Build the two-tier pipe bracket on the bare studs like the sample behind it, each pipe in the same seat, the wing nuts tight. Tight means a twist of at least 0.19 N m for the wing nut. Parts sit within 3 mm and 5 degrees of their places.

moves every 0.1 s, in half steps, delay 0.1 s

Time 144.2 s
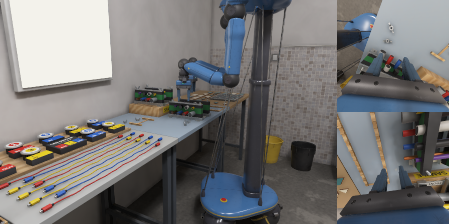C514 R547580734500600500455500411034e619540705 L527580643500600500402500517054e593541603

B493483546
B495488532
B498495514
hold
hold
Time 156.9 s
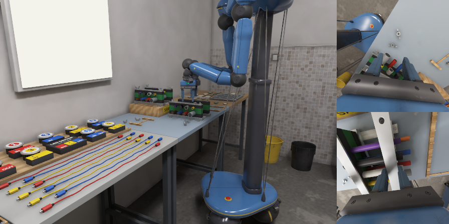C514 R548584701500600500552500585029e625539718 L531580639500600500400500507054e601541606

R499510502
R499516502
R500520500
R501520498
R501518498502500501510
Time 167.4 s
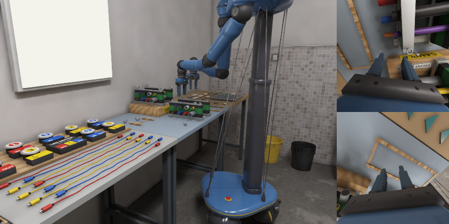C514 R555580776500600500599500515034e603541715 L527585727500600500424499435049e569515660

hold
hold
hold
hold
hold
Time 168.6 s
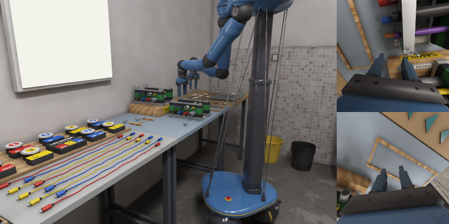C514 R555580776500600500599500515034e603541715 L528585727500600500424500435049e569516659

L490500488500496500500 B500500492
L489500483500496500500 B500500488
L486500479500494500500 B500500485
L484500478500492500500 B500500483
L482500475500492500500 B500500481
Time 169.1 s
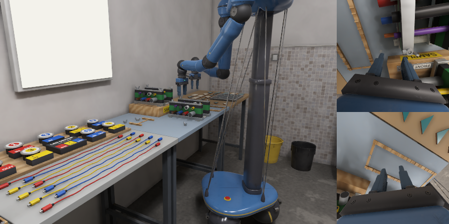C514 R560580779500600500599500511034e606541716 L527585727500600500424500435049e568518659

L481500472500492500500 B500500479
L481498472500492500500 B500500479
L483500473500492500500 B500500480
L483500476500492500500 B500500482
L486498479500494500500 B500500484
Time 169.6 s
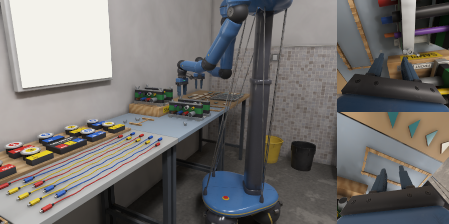C514 R569580783500600500600500503034e610541717 L527585727500600500424500435049e567521658

L490500481500496500500 B500500487
L491500486500496500500 B500500491
L495500493 B500500495
hold
hold
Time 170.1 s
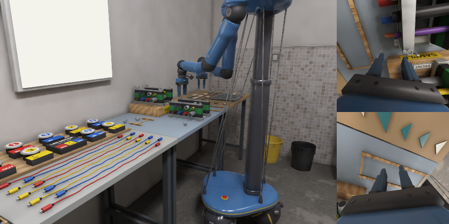C514 R574580785500600500600500499034e612541718 L527585727500600500424500435049e567523657

L527500487
L549500471
L546500452
L529500441
L498500447
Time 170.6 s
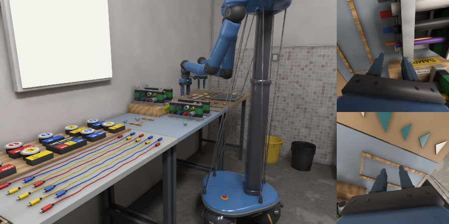C514 R574580785500600500600500499034e612541718 L535585719500600500424500435049e574530647

L469500464
L447500493
L441502523
L454500548
L476498559
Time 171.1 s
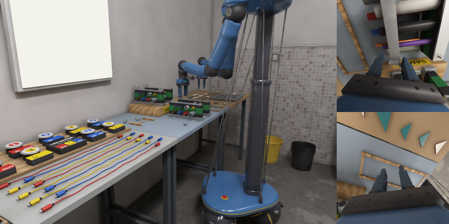C514 R574580785500600500600500499034e612541718 L525585717500600500424500435049e567526651

L506498553
L531498536
L551498506
L558498476
L547500453
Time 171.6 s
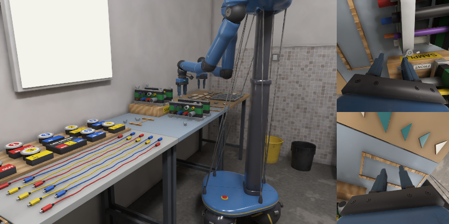C514 R574580785500600500600500499034e612541718 L531585725500600500424500435049e570526653

L526500441
L497502446
L468502463
L449500494
L443500522
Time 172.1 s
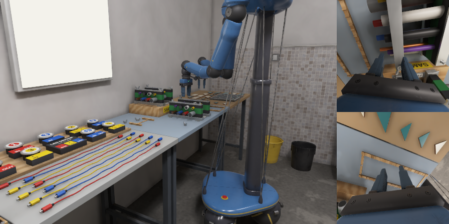C514 R574580785500600500600500499034e612541718 L532585713500600500424500435049e571530646

L455500547
L473498560
L503498554
L532498537
L554498505
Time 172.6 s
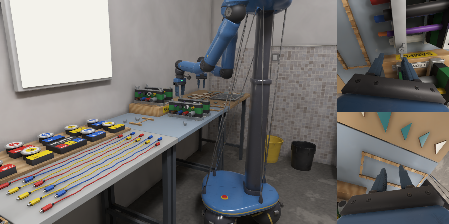C514 R573580785500600500600500499034e612541718 L525585726500600500424500435049e566523657

L558498476
L546502452
L527502440
L497500446
L468500463
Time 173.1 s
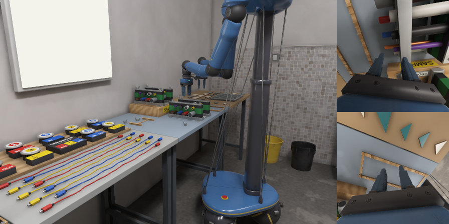C514 R574580785500600500600500499034e612541718 L536585716500600500424500435049e574531645

L449500494
L443500522
L453500547
L473500560
L506498553
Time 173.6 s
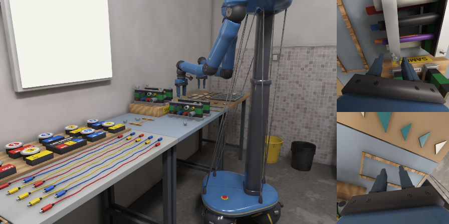C514 R574580785500600500600500499034e612541718 L524585720500600500424500435049e566524654

L533498536
L551498506
L557498478
L547500453
L527500440
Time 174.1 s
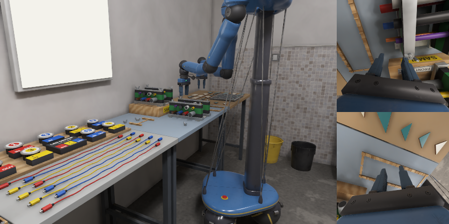C514 R574580785500600500600500499034e612541718 L534585723500600500424500435049e572528650

L495502445
L467502464
L447500502
L440500532498500499481
L458504521
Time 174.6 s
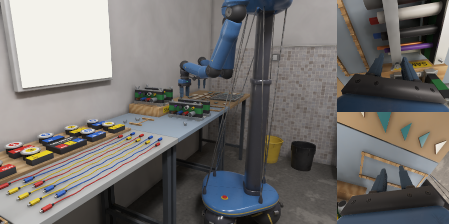C514 R574580785500600500600500499034e612541718 L528585715500600500424500435049e569528649

L482510491499500502477
L498514483
L503510490
hold
L500502500
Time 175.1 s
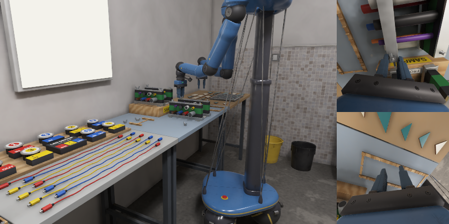C514 R574580785500600500600500499034e612541718 L524588715500600500424500435026e568528648

L499500502500500500474
L499500502
hold
hold
hold
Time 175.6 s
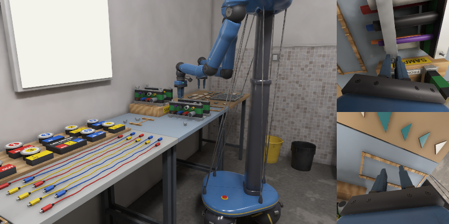C514 R574580785500600500600500499034e612541718 L524588715500600499424500435016e568528649

hold
hold
L499500502500546500500
L499500502500592500500
L499500502500606500500
L499500502500608500500
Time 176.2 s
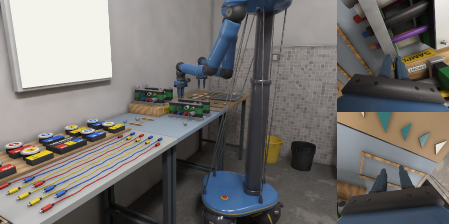C514 R574580785500600500600500499034e612541718 L524588715500600500403500474016e568528648

L499498502500610500500
L499498502500610500500
L499498502500610500500
L502498501500610500500
L502498501500610500500
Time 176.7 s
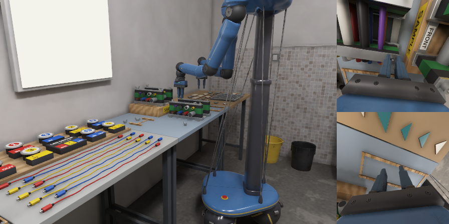C514 R574580785500600500600500499034e612541718 L524588715500600500429500570016e568528648

L502498501500606500500
L502498501500592500500
L502498501500572500500
L502498501500542500500
hold
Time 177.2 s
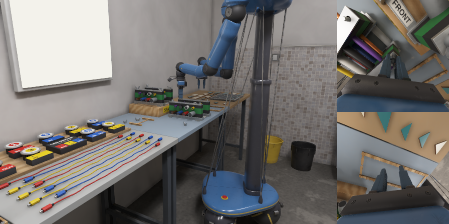C514 R574580785500600500600500499034e612541718 L524588715500600500502500600016e568528648

L502498501500506500500
hold
hold
L502498501500526500500
L502498501500544500500
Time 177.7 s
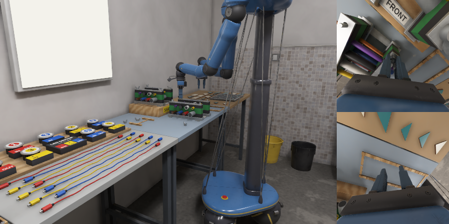C514 R574580785500600500600500499034e612541718 L524588715500600500511500599016e568528648

L502498501500534500500
hold
hold
L502498501500504500514
hold
hold
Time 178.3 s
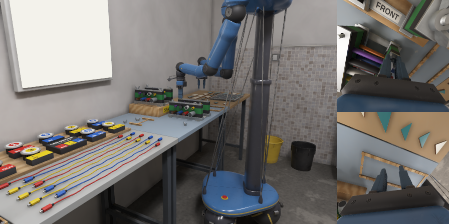C514 R574580785500600500600500499034e612541718 L524588715500600500524500597016e568528648

hold
hold
L499500497
L499498497500502500524
L499480497
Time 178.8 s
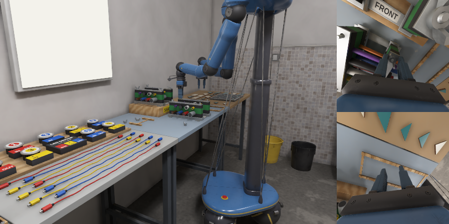C514 R574580785500600500600500499034e612541718 L524588715500600500526500597044e568528648

L500462496
L500452473
L503454447
L503472420
L503490404
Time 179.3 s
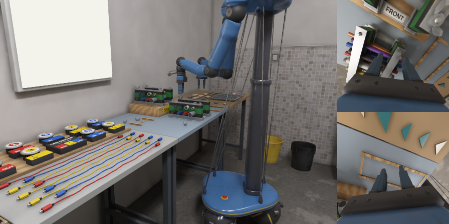C514 R574580785500600500600500499034e612541718 L524577705499600501526499597054e571532641

L502504397
L503510395498498499500
L504512398498494499500
L503512400498490499500
L503514400498480499500
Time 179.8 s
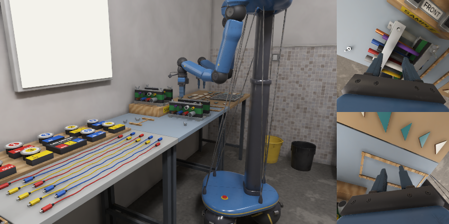C514 R574580785500600500600500499034e612541718 L525579677500600501522499598054e581539622

L503514400498468499500
L503516400500464500500
L502520402500466500500
L503536409497468501500
L502552418497470501500
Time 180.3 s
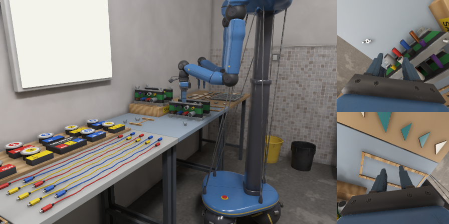C514 R574580785500600500600500499034e612541718 L526585650500600501491499600054e594541610

L502562422498472499500
L501566424498472499500
L500566426499474502500
L501560433499476502500
L502550454499484502500
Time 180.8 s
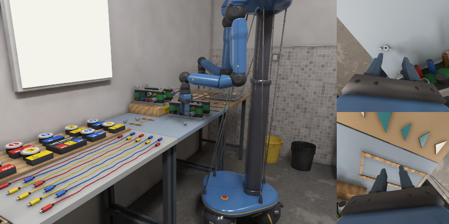C514 R574580785500600500600500499034e612541718 L527603629501600501466500594054e603540607

L500538475499492502500
L501520489498496499500
hold
hold
hold
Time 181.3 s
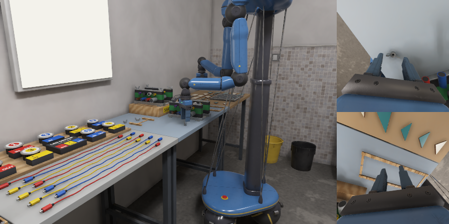C514 R574580785500600500600500499034e612541718 L527608626501600500462500592054e604540607

L500500500
L500508500
L498522499501498503500
L498530499
L500532500500496500500
L498524499
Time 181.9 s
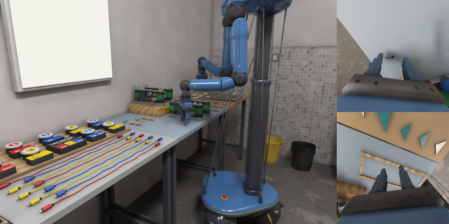C514 R574580785500600500600500499034e612541718 L527613625500600500461500592054e603540607

L498510499
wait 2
L500500500500500500460
L500500500500500500460
L500500500500500500460
hold
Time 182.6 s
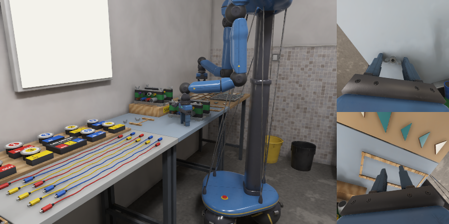C514 R574580785500600500600500499034e612541718 L526616625500600500460500592054e602540608

hold
L500498500500500500460
L500498500500500500490
L500500500499500502490
L500500500500500500490
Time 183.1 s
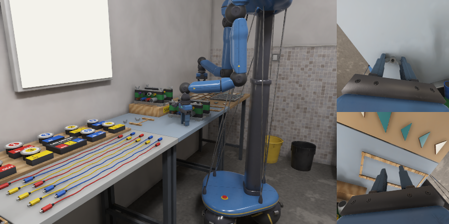C514 R574580785500600500600500499034e612541718 L526616625500600500460500592041e603540608

hold
hold
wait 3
L503482504499488502500
L507466508499472502500
L513464514500448500500
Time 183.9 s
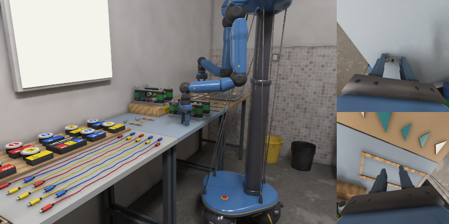C514 R574580785500600500600500499034e612541718 L526613626499600500454500589041e604540607

L518466518501426498500
L520466522501416498500
L521466525500412500500
L522464527500412500500
L524462528500412500500
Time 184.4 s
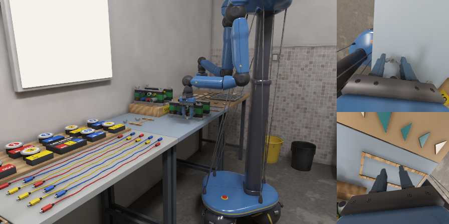C514 R574580785500600500600500499034e612541718 L532603632499600499406500535041e607540605

L525460529500410500500
L526456532503410499500
L530452534503412499500
L534448538501412498500
L539442545501410498500
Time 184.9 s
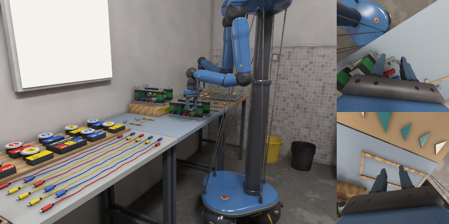C514 R574580785500600500600500499034e612541718 L539591641500600500412499453041e608539601

L545440553500414500500
L552458561500428500500
L552480564501442498500
L540504548501464498500
L524518531501486498500
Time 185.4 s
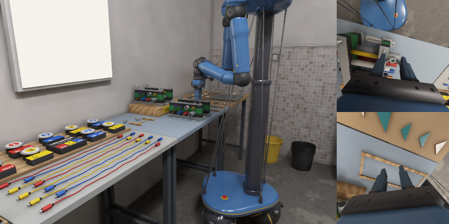C514 R574580785500600500600500499034e612541718 L552580656500600499460499408041e604540598

L510514515503496499500
hold
hold
hold
hold
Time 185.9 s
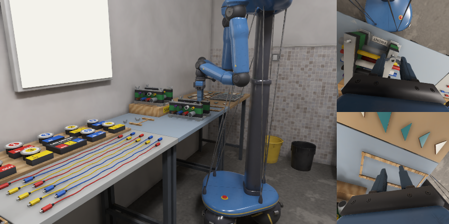C514 R574580785500600500600500499034e612541718 L554583659500600500464500407041e603540598

hold
L499500502
hold
hold
L500500500
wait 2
L500502500
L500506500
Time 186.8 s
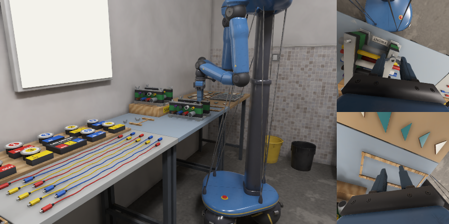C514 R574580785500600500600500499034e612541718 L554583659500600500464500407041e603540598

L501508498
L501506498
L500506500
L500508500
L500510500
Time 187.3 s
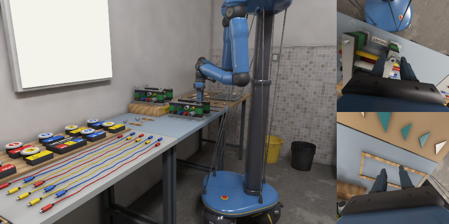C514 R574580785500600500600500499034e612541718 L554585659500600500464500407041e604540597

L500508500
L500506500
hold
hold
L499500502500500500510
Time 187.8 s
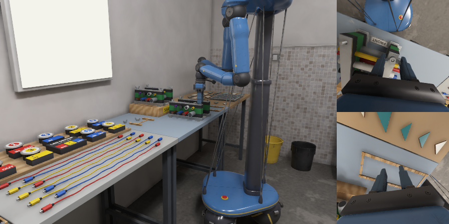C514 R574580785500600500600500499034e612541718 L554586659500600500464500407041e604539597

L499500502500500500508
hold
hold
L500500500
hold
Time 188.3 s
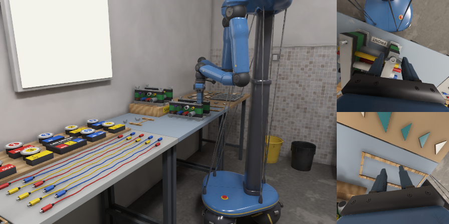C514 R574580785500600500600500499034e612541718 L554587659500600500464500407049e604540597

L509496496
L526488489
L529488479
L522494466
L507500456
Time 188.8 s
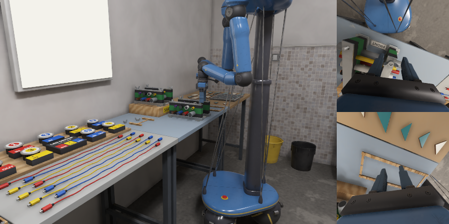C514 R574580785500600500600500499034e612541718 L559585654500600500464500407049e607538592

L487500451
L464500461
L444500482
L437500508
L441500530
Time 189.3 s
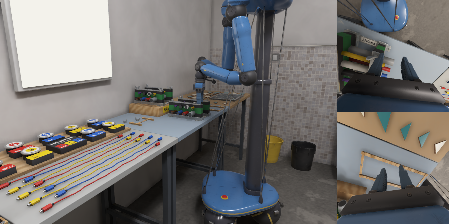C514 R574580785500600500600500499034e612541718 L549585647501600500464500407049e609539597

L462500546
L494500551
L527498539
L554498517
L565500493
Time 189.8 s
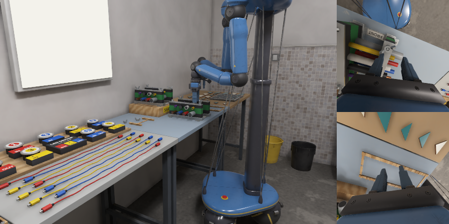C514 R573580785500600500600500499034e612541718 L550585657500600499464499407049e603540599

L560500468
L538500454
L506500449
L473500461
L447500481
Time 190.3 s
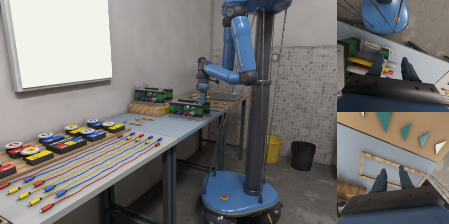C514 R574580785500600500600500499034e612541718 L556585647500600500464500407049e612537592

L437500508
L440500532
L462500546
L495500549
L527498539
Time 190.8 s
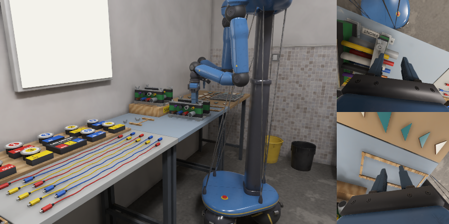C514 R573580785500600500600500499034e612541718 L545585655501600500463500407049e602540602

L553498519
L565500493
L560500468
L538500454
L506500449
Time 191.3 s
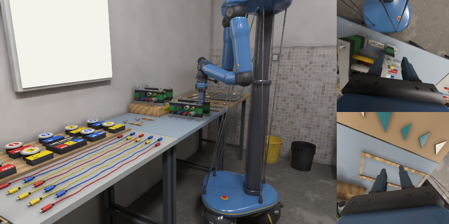C514 R574580785500600500600500499034e612541718 L558585652500600500463500407049e609538591

L473500461
L447500481
L435500507
L440500532
L462500546
